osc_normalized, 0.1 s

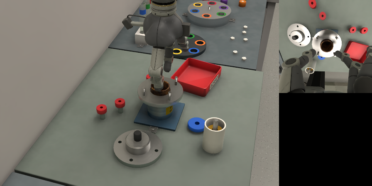R 537 -91 147, -1 0 -100, 0 -100 0, 62, tips 0 -44 176, 30 124 157, 0 42 178, -30 125 157. Camera 325 706 711, 26 -75 -61, -95 -31 -2

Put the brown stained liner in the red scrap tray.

[0.013, -0.008, -0.062, 0.000, 0.000, 0.000, 0.18, 0.000, 0.000, 0.000, 0.000, 0.000, 0.000, 0.000, 0.000, 0.000, 0.000, 0.000, 0.000]
